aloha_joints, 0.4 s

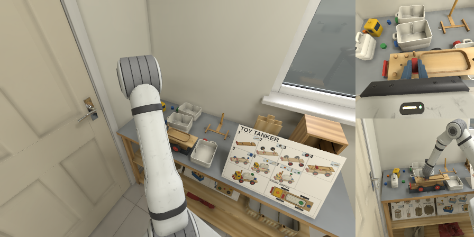R joints 32 33 120 77 -33 143, 469 -397 907, 12 -71 -69, -99 -17 0, 15. Torso joints 491. Base. Head -51 39. Camera -22 84 1533, 49 -60 -63, -78 -63 0
[0.560, 0.578, 2.099, 1.349, -0.582, 2.493, 0.14, 0.491, 0.000, 0.000, 0.000, -0.888, 0.680]

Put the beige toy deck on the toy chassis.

[0.428, 0.599, 2.121, 1.424, -0.644, 2.546, 0.06, 0.491, 0.000, 0.000, 0.000, -0.888, 0.680]
